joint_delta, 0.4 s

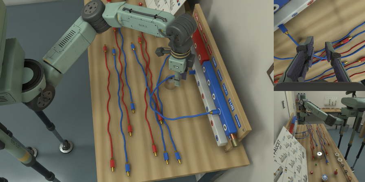R joints -46 106 70 90 -105 -103 -17, 755 -26 150, 11 -6 -99, -54 -84 0, 26. Torso joints 586. Base. Camera 516 -519 935, 8 51 -86, 99 -16 0

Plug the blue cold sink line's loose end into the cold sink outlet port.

R632530489459465475593500 B500500500
